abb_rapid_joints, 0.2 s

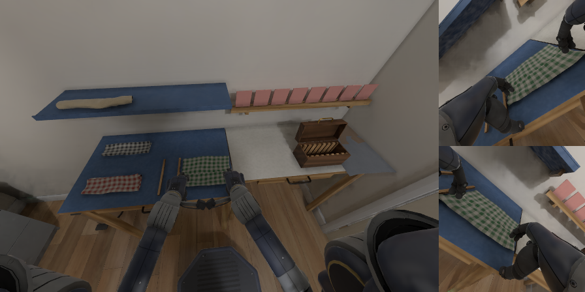R joints -6 -15 -23 118 -29 -59 29, 402 -78 837, 23 1 -97, 97 4 23, 69, tips 15 5 124, 24 89 125, 6 89 126, -10 40 66, -21 39 60. L joints -16 -17 -7 120 -21 -56 25, 402 113 836, 23 -2 -97, -97 3 -23, 69, tips 15 -5 124, 24 -89 125, 6 -89 125, -10 -40 66, -21 -39 59. Torso joints 584. Base. Head -6 49. Camera 109 -8 1443, 66 -7 -75, -10 -100 0
T_ROB_R: MoveAbsJ [-6.0,-14.6,-23.5,117.8,-28.7,-58.6,28.9], vmax, fine, tool0;
T_ROB_R: g_MoveTo 68.8;
T_ROB_R: Set_thumb [15.3,5.0,124.3];
T_ROB_R: Set_index [23.9,88.9,125.2];
T_ROB_R: Set_middle [6.3,88.8,125.7];
T_ROB_R: Set_ring [-9.9,40.0,66.2];
T_ROB_R: Set_little [-21.0,39.0,59.6];
T_ROB_L: MoveAbsJ [-16.1,-17.4,-7.0,120.3,-21.0,-55.6,24.6], vmax, fine, tool0;
T_ROB_L: g_MoveTo 69.5;
T_ROB_L: Set_thumb [14.8,-4.5,124.4];
T_ROB_L: Set_index [23.8,-89.2,125.4];
T_ROB_L: Set_middle [6.2,-88.9,125.4];
T_ROB_L: Set_ring [-9.7,-40.5,66.3];
T_ROB_L: Set_little [-21.4,-38.8,59.5];
Set_torso [584.3];
Set_base [0.0,0.0,0.0];
Set_head [-5.7,48.7];

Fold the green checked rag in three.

T_ROB_R: MoveAbsJ [-6.2,-16.3,-23.4,117.5,-29.3,-57.4,29.5], vmax, fine, tool0;
T_ROB_R: g_MoveTo 69.1;
T_ROB_R: Set_thumb [15.6,4.3,124.4];
T_ROB_R: Set_index [24.0,88.8,125.2];
T_ROB_R: Set_middle [6.3,89.0,125.7];
T_ROB_R: Set_ring [-9.9,40.7,65.8];
T_ROB_R: Set_little [-21.6,38.7,59.7];
T_ROB_L: MoveAbsJ [-16.2,-19.1,-7.2,120.0,-21.5,-54.5,25.3], vmax, fine, tool0;
T_ROB_L: Set_thumb [14.9,-4.3,124.2];
T_ROB_L: Set_index [23.4,-89.8,125.3];
T_ROB_L: Set_middle [6.2,-88.3,125.1];
T_ROB_L: Set_ring [-9.7,-40.5,66.6];
T_ROB_L: Set_little [-21.0,-39.0,59.2];
Set_base [0.0,-0.1,0.0];
Set_head [-5.8,48.7];
